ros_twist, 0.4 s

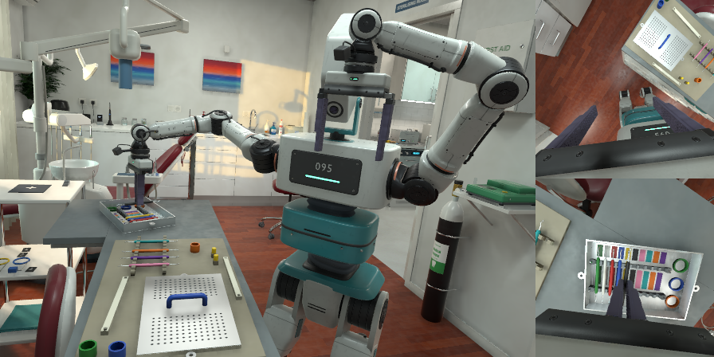R 162 -705 77, 1 0 -100, -38 -93 -1, 7. L 287 103 400, 0 0 -100, 0 -100 0, 128. Base. Camera 1075 347 497, -85 -48 -21, -50 86 9

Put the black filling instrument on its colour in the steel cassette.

right_twist: {linear: {x: -0.027, y: -0.039, z: -0.052}, angular: {x: 0.00, y: 0.00, z: 0.05}}
right_gripper: {position: 0.000}
left_twist: {linear: {x: 0.000, y: 0.000, z: 0.000}, angular: {x: 0.00, y: 0.00, z: 0.00}}
left_gripper: {position: 0.128}
cmd_vel: {linear: {x: 0.000, y: 0.000}, angular: {z: 0.000}}
